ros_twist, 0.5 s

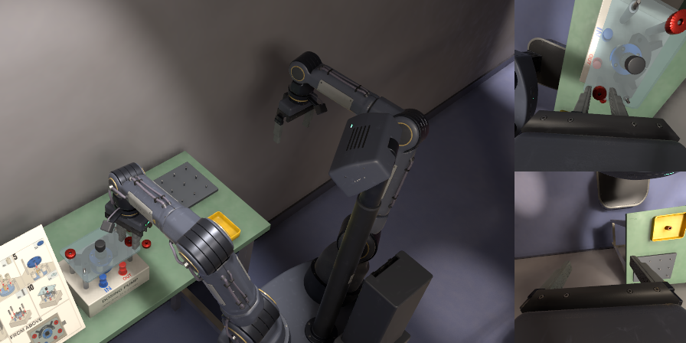R 396 -243 256, 0 0 -100, 0 100 0, 110. L 418 303 143, 0 0 -100, 95 30 0, 32. Base. Camera -464 889 1479, 46 -54 -71, -67 -73 12

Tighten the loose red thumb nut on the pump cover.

right_twist: {linear: {x: 0.000, y: 0.000, z: 0.000}, angular: {x: 0.00, y: 0.00, z: 0.00}}
right_gripper: {position: 0.110}
left_twist: {linear: {x: 0.000, y: -0.001, z: 0.000}, angular: {x: 0.00, y: 0.00, z: 2.20}}
left_gripper: {position: 0.032}
cmd_vel: {linear: {x: 0.000, y: 0.000}, angular: {z: 0.000}}
